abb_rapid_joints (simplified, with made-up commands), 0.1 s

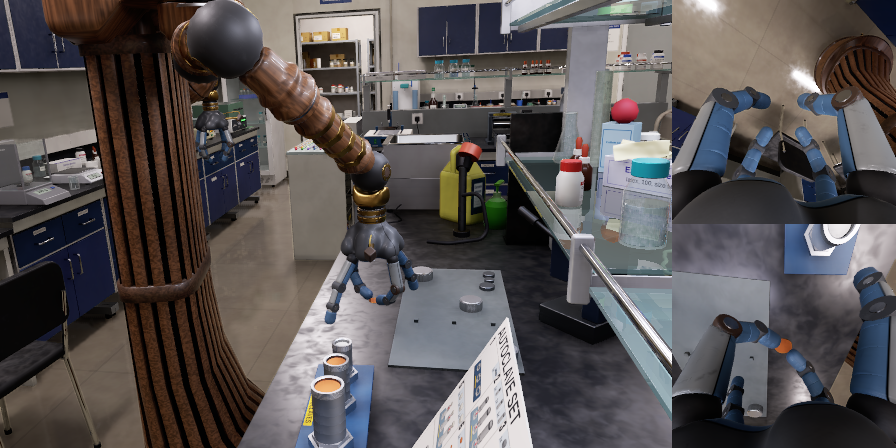R joints 79 94 -131 125 67 -55 -74, 429 -441 117, 0 0 -100, -59 81 0, 19, tips 0 -20 162, 121 0 174, 0 19 162, -121 0 174. L joints -8 -57 96 132 67 -115 108, -55 636 284, 0 0 -100, 90 -43 0, 60, tips 0 40 179, 39 0 178, 0 -39 178, -39 0 178. Torso joints 516. Base. Camera 307 -1538 606, 4 96 -27, 100 -6 -4
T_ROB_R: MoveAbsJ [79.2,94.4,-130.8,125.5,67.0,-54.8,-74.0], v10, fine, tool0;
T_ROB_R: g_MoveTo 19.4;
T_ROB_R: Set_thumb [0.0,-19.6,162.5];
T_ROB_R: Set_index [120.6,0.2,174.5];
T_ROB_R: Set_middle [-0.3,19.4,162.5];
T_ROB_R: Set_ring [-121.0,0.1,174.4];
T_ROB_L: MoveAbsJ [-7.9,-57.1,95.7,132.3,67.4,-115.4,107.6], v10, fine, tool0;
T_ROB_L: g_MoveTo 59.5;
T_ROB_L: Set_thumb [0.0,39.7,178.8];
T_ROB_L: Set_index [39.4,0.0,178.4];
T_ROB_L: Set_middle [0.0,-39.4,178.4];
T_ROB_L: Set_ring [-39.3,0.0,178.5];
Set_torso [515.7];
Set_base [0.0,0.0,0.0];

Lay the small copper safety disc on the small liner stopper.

T_ROB_R: MoveAbsJ [84.8,97.5,-132.4,125.9,68.5,-51.7,-77.4], v400, fine, tool0;
T_ROB_R: g_MoveTo 4.3;
T_ROB_R: Set_thumb [0.0,-17.3,161.1];
T_ROB_R: Set_index [121.5,0.2,174.9];
T_ROB_R: Set_middle [0.0,14.6,159.3];
T_ROB_R: Set_ring [-120.9,0.1,174.5];
T_ROB_L: MoveAbsJ [-7.9,-57.1,95.7,132.3,67.3,-115.4,107.6], v10, fine, tool0;
T_ROB_L: g_MoveTo 59.4;
T_ROB_L: Set_thumb [0.0,39.5,178.4];
T_ROB_L: Set_index [39.8,0.0,178.6];
T_ROB_L: Set_middle [0.0,-39.8,178.6];
T_ROB_L: Set_ring [-39.7,0.0,178.6];
